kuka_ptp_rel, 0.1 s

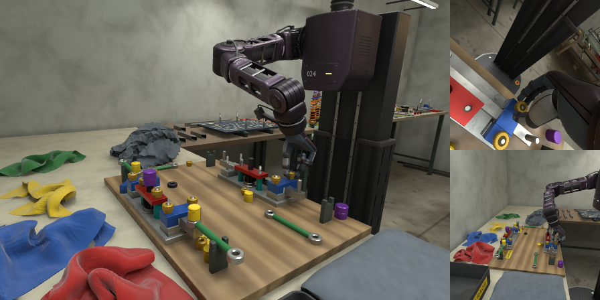R joints 79 0 -108 88 -76 74 82, 337 98 91, 21 1 -98, -98 -4 -21, 18, tips 12 23 105, 20 53 105, 5 53 105, -8 34 55, -18 32 50. Torso joints 730. Base. Camera 879 545 319, -58 -78 -25, -81 59 3

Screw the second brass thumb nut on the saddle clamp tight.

PTP_REL {A1 0.15, A2 2.12, A3 -0.31, A4 2.56, A5 -2.29, A6 -5.23, A7 12.57}
GRIP(0.3)
SET_thumb({thumb_x 0.3, thumb_y 3.6, thumb_z -1.2})
SET_index({index_x -0.3, index_y -1.8, index_z -0.5})
SET_middle({middle_x 0.2, middle_y -2.1, middle_z -1.0})
SET_ring({ring_x 0.0, ring_y 0.0, ring_z -1.0})
